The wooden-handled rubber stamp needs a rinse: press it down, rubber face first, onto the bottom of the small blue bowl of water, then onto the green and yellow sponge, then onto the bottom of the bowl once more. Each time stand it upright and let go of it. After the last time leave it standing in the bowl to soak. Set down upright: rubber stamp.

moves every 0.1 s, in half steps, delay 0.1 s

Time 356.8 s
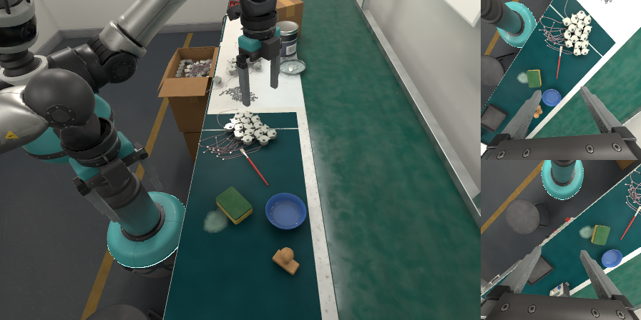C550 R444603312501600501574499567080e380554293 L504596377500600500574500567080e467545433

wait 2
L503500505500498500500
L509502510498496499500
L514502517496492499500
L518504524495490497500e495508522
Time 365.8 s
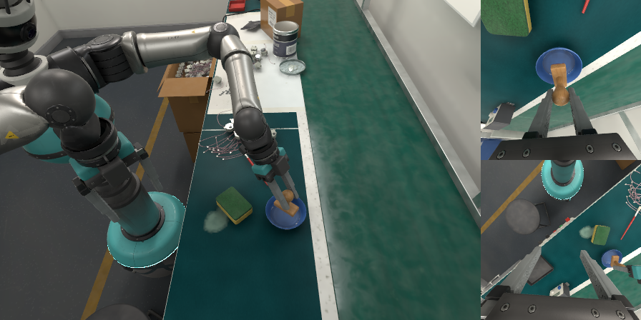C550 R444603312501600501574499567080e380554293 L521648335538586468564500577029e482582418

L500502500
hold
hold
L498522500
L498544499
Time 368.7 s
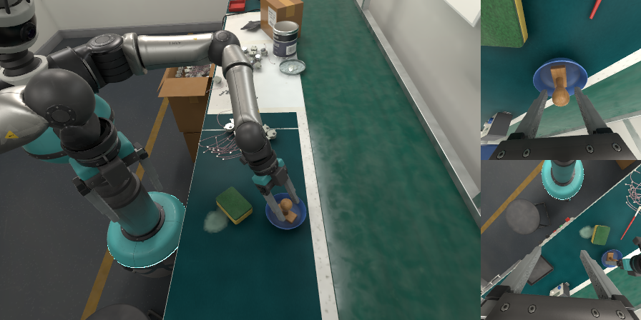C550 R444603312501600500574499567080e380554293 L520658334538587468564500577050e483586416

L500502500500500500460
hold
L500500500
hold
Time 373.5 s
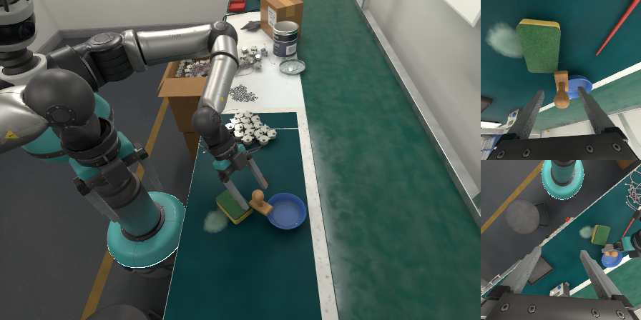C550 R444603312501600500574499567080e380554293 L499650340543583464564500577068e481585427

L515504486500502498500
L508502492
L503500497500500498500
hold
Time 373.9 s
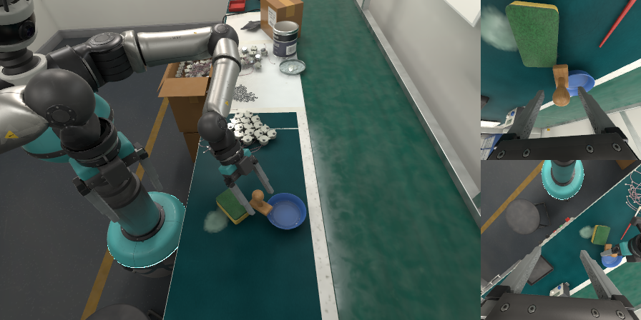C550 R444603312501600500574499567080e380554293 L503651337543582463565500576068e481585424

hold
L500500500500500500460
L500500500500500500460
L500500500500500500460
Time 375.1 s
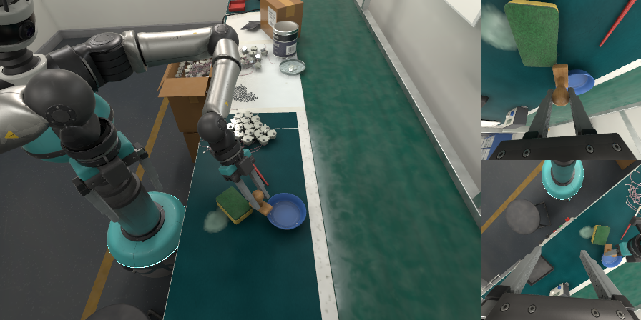C550 R444603312501600501574499567080e380554293 L503651337544582463564500577029e481586424

L465460508501500504500
L442468516504500507500e499482506
L432486518506500509500e502488500
L434502518506498507500e502496493
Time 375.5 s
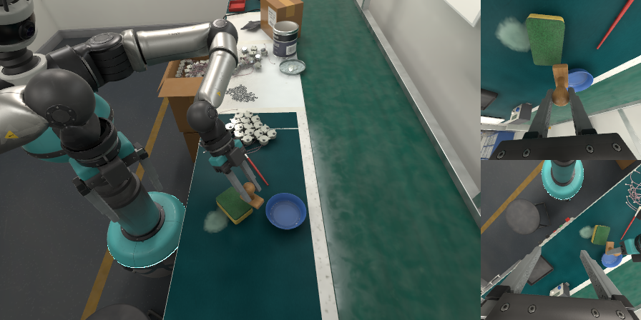C550 R444603312501600501574499567080e380554293 L495644340542583464564500576029e481583427

L448518514506500507500e503504495
L467524510e501506494
L482520504
L494510501
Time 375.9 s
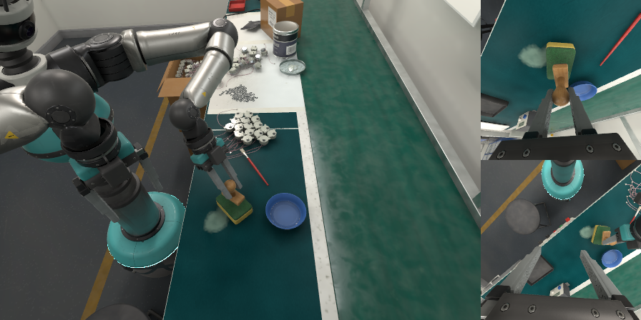C550 R444603312501600501574499567080e380554293 L484646343538586467564500577029e481583426

L500506500
hold
L500500500
hold
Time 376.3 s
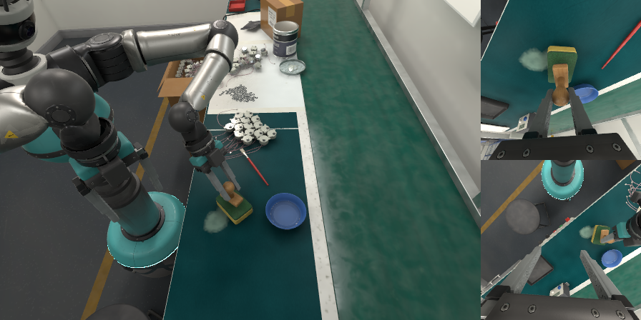C550 R444603312501600500574499567080e380554293 L484648343538586467564500576029e481583425

hold
hold
L504512499499498506500
L507524496499498513500
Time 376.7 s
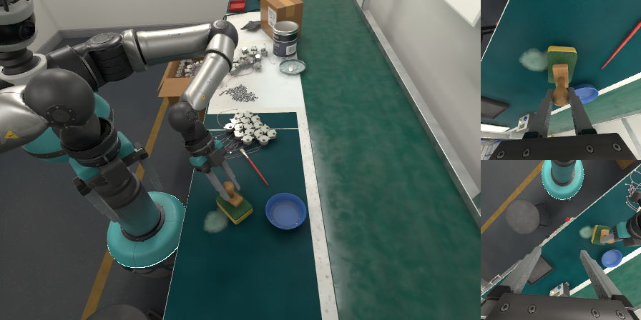C550 R444603312501600500574499567080e380554293 L483648343538586467564500576029e481583425

L507524496498500511500
L502516500
L500512500
L500514500
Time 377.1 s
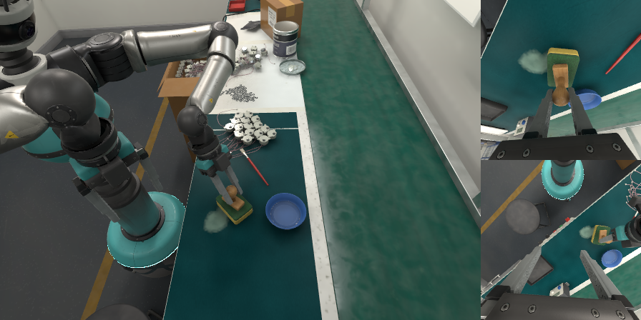C550 R444603312501600500574499567080e380554293 L485652342533588467564505577029e481585426

L500512500500500502500
hold
hold
L499502502
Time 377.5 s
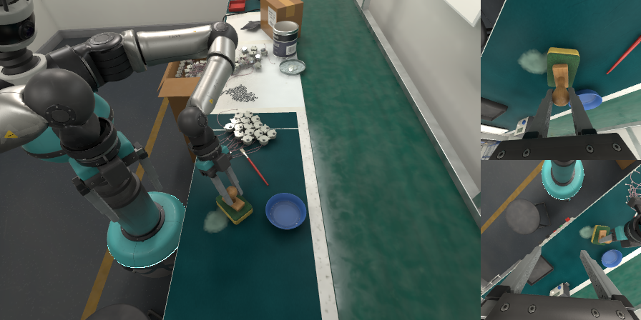C550 R444603312501600500574499567080e380554293 L485653342533588466564506577029e481585426

L499494502500500502540
L500494502500500500540
L502496500500500500540
L500498500500500500536
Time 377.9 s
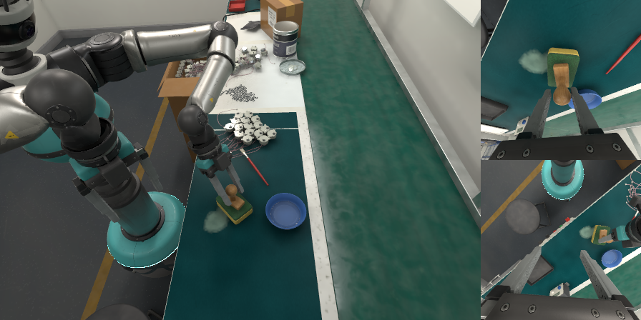C550 R444603312501600501574499567080e380554293 L485652342532588466564506577044e481585426

hold
hold
hold
hold
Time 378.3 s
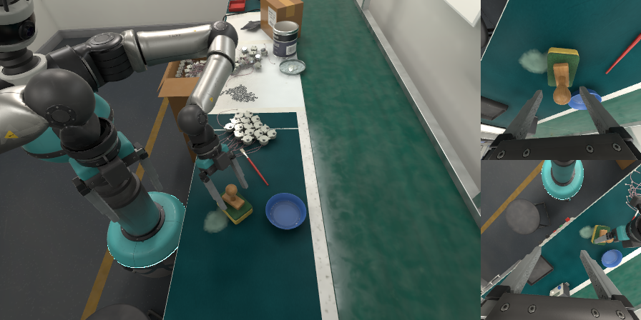C550 R444603312501600500574499567080e380554293 L485652342532588466564506577080e481585427

hold
hold
L499500502500500500474
L498500507500500500460
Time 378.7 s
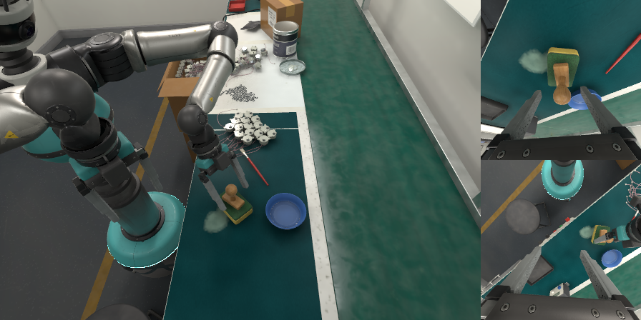C550 R444603312501600500574499567080e380554293 L485652342532588466564506577080e481585427

L499500506500500500460
L500500502500500500460
L500500500500500500460
L500500500500500500460
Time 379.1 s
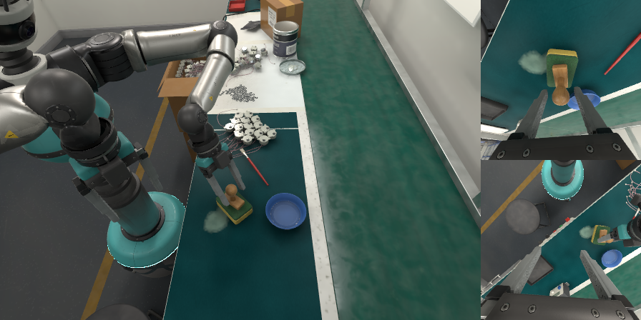C550 R444603312501600500574499567080e380554293 L485652343532588466564506577049e481585428

L500500500500500500460
hold
hold
L502498500
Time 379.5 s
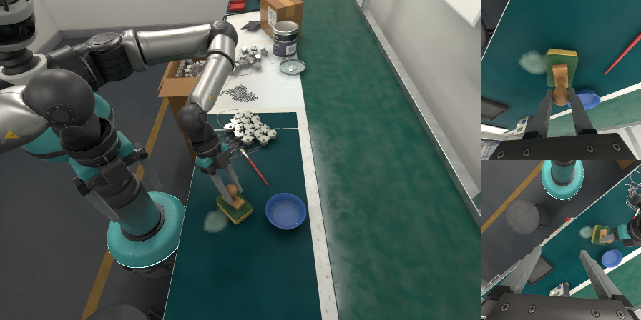C550 R444603312501600500574499567080e380554293 L484652343532588466564506577029e481585428

L508478498
L521458495
L550458486
L580472481
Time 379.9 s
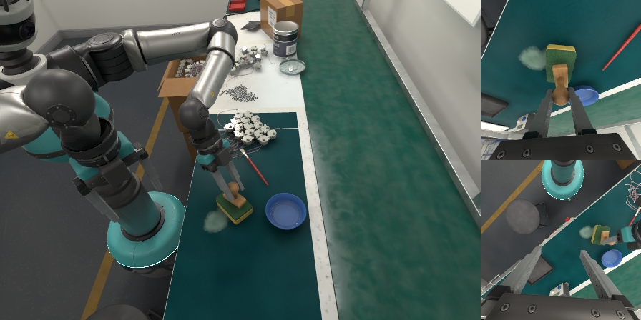C550 R444603312501600500574499567080e380554293 L487647343532588466564506577029e480583428

L595484477
L599494476e504490472
L595502475
L586508480
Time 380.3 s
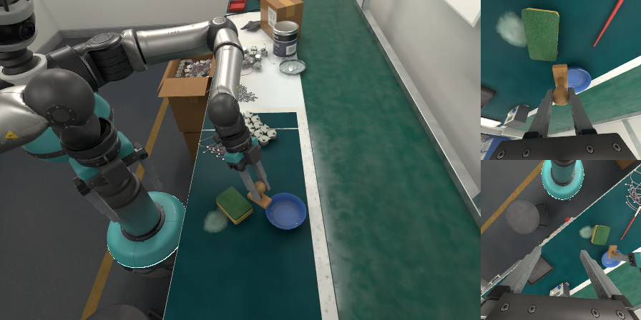C550 R444603312501600500574499567080e380554293 L506643338532589466564506577029e481581425

L563520487501500498500
L541528490
L519522495
L504512499
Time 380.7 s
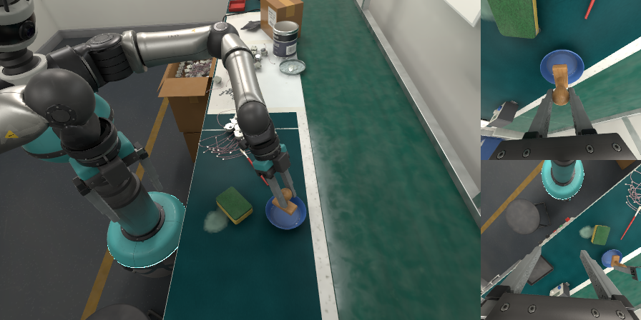C550 R444603312501600500574499567080e380554293 L520647334532589467564505577029e482582418

hold
L500502500
hold
hold
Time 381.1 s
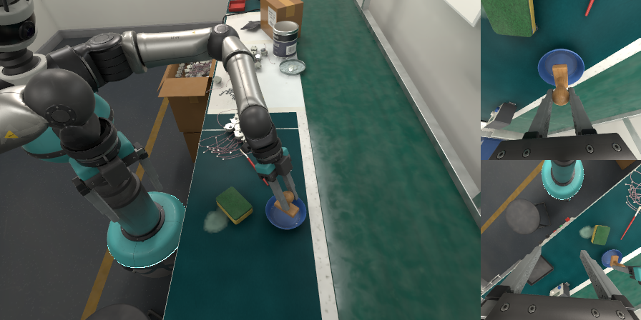C550 R444603312501600500574499567080e380554293 L521649334533589467564505577029e482583418

hold
L498520500
L496542501
L497546503500502500500
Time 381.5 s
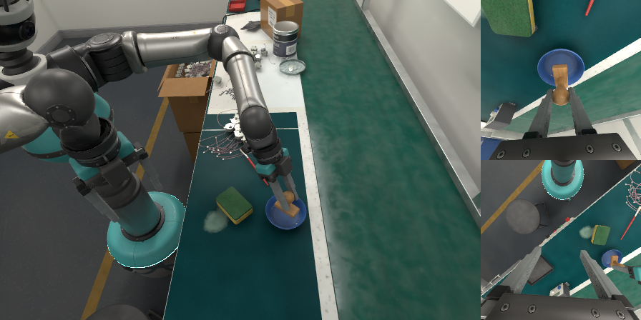C550 R444603312501600500574499567080e380554293 L520650334533589467564505577029e482584417

L498536500
L500526500
L500516500
L499512502
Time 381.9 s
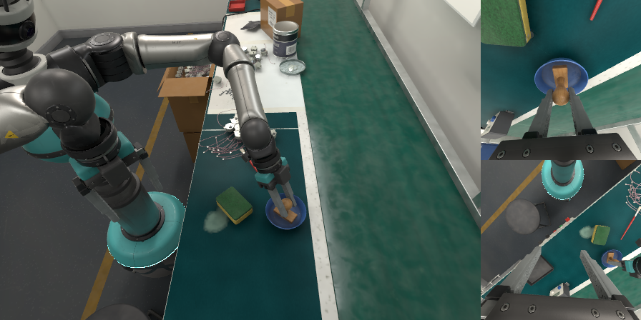C550 R444603312501600500574499567080e380554293 L520658334532588466565505576029e482587417

hold
hold
L499506502
L499500502502500501540
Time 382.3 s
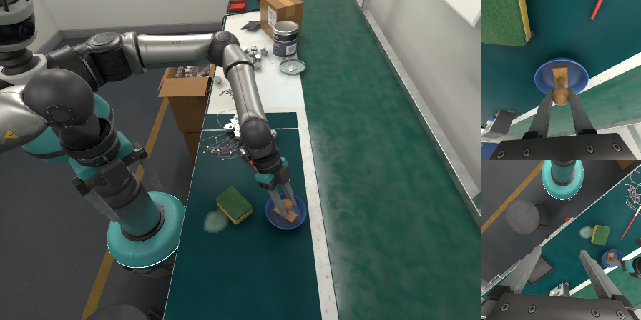C550 R444603312501600500574499567080e380554293 L520658334532588466565506576029e482587417

L499500502500500502540
L500500500500500500540
L500498500500500500540
hold
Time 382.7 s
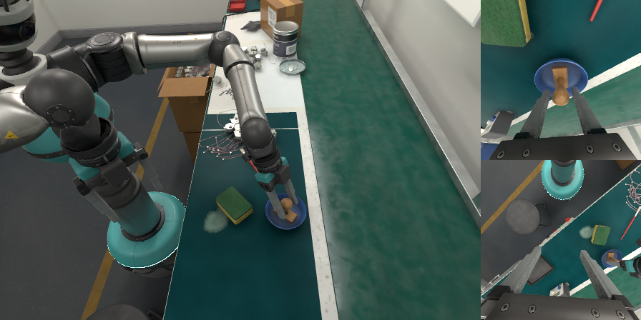C550 R444603312501600501574499567080e380554293 L520658335532589466564506576049e482587417

hold
L500500500
hold
L498498500
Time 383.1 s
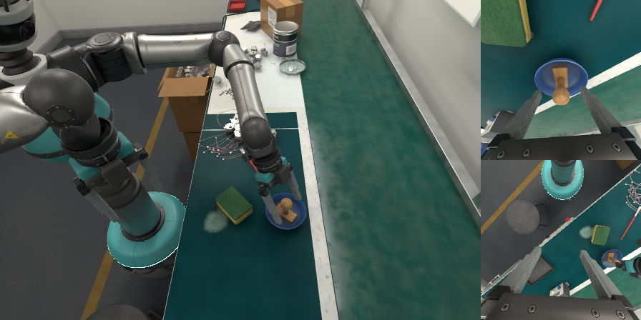C550 R444603312501600500574499567080e380554293 L520658335532589466564506576080e482587417

L493482506
L490460511
L486440518e498474527
L480428521e493468532
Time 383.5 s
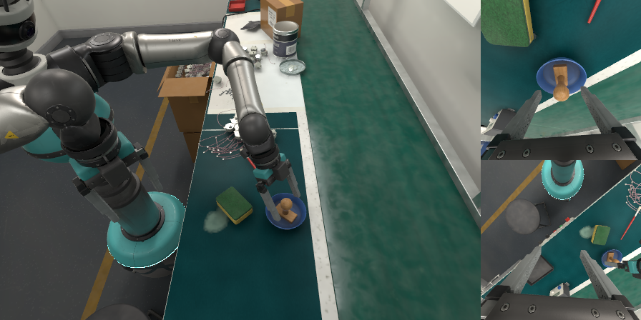C550 R444603312501600501574499567080e380554293 L519654336532589466564506576080e482585419

L478420522
L480416521
L482418519
L483426516
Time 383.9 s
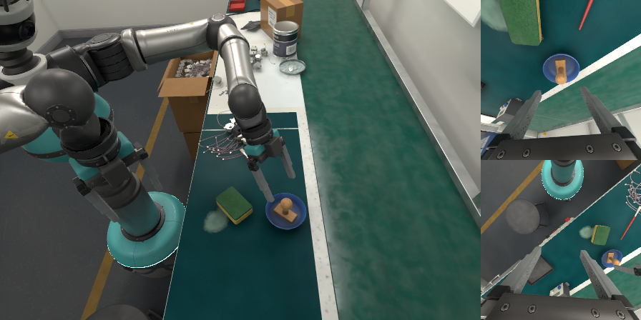C550 R444603312501600501574499567080e380554293 L515637340532588466565506576080e481579426

L487438513500498500500
L490452511
L495472505
L499486502
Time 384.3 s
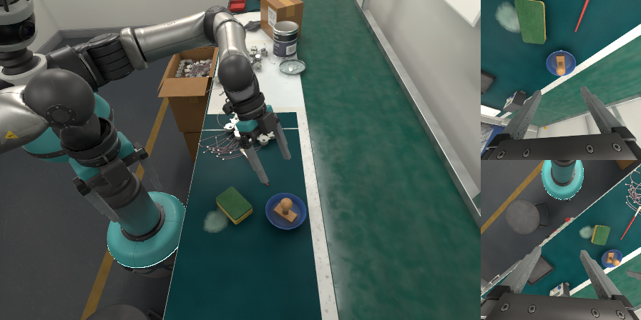C550 R444603312501600501574499567080e380554293 L512623344533588466564506577080e480576430

L500496500
hold
hold
hold
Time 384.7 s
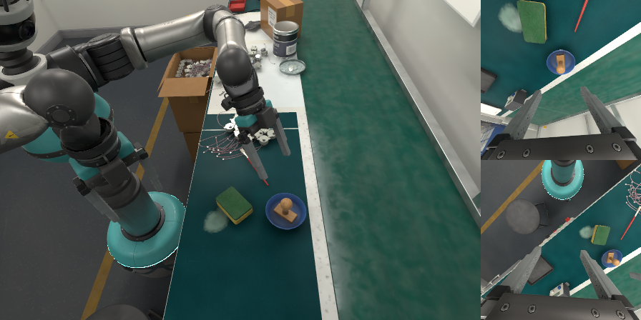C550 R444603312501600500574499567080e380554293 L511621344532588466564506577080e480576430

hold
hold
hold
hold
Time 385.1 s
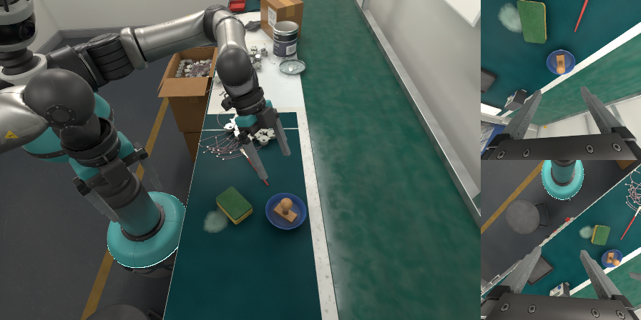C550 R444603312501600500574499567080e380554293 L511621344532588466564506577080e480576430

hold
hold
hold
hold
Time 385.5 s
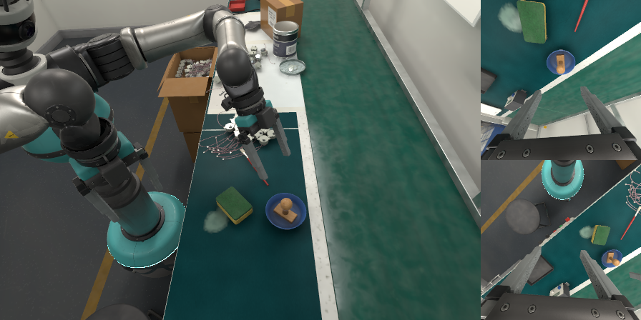C550 R444603312501600500574499567080e380554293 L511621344532588466564506577080e480576430

hold
hold
hold
hold
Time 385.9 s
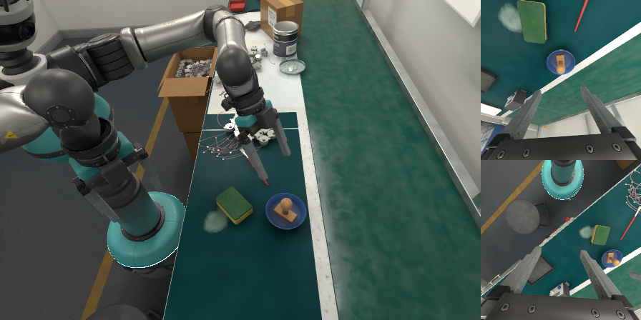C550 R444603312501600500574499567080e380554293 L511621344532588466564506577080e480576430

done
